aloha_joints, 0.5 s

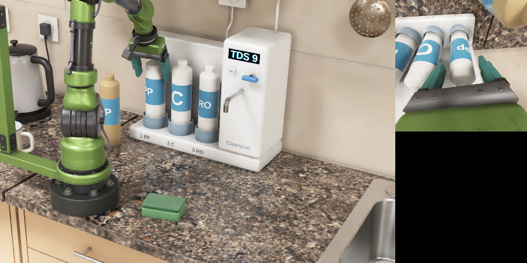R joints -28 1 -20 116 -12 48 -13, 402 59 208, 38 5 -93, -15 99 0, 78. Camera -1132 -922 831, 81 43 -40, 49 -87 3
[-0.482, 0.022, -0.341, 2.019, -0.206, 0.830, -0.228, 0.83]

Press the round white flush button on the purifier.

[-0.483, -0.351, -0.393, 2.191, -0.430, 0.960, -0.164, 0.41]
